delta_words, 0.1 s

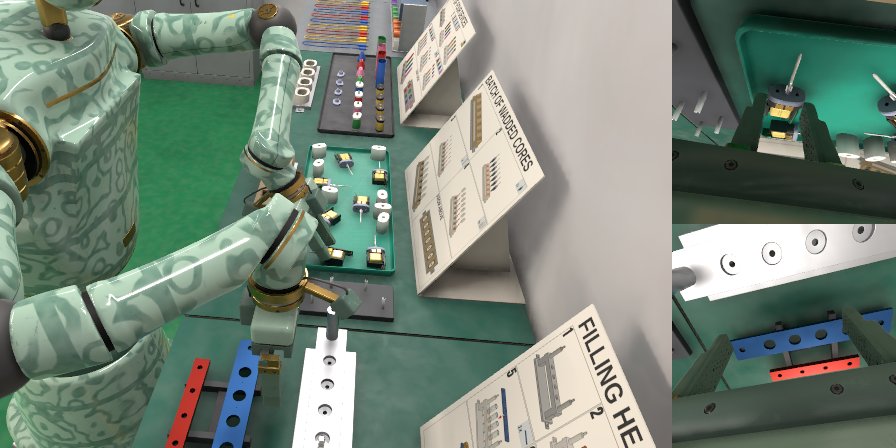R -44 578 464, 0 100 0, -6 0 -100, 110. L 16 646 783, 51 85 -10, 20 0 98, 34. Base. Camera 678, 3 60 80, 100 -5 0

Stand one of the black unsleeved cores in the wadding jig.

L right 1 up 6 tipaway 0 close 6 B500500500
